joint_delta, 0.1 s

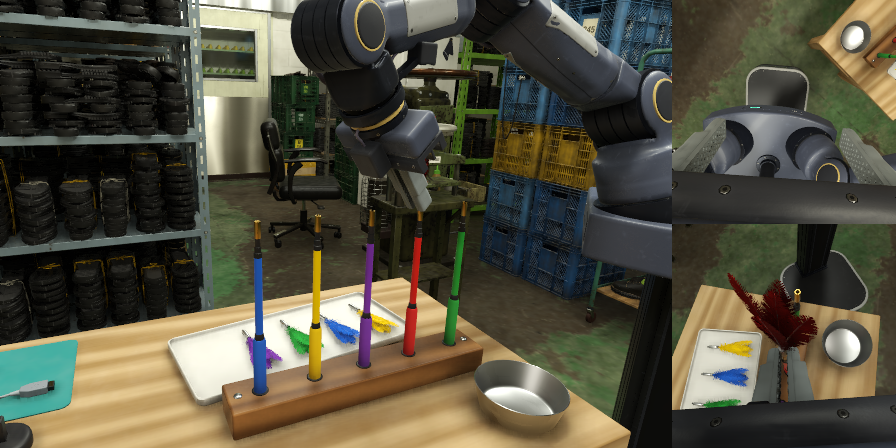R joints 33 52 22 49 -32 113 8, 452 -434 257, -57 22 -79, 35 94 0, 6. L joints -64 23 -12 64 -8 109 50, 308 -32 577, 0 0 -100, 0 -100 0, 110. Torso joints 594. Camera 985 -269 384, -85 -44 -29, -47 88 3

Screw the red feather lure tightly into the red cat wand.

R555478492507626463672494 L500500500500500500499500
